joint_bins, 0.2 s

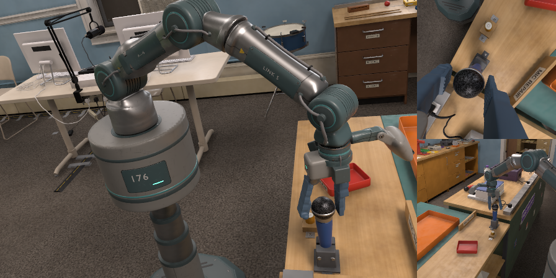R joints -40 60 63 0 58 45, 576 456 160, 0 0 -100, 9 100 0, 66. Torso joints 302. Camera 1228 185 751, -88 3 -47, 14 97 -19

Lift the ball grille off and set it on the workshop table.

131 133 118 128 134 208 187 128
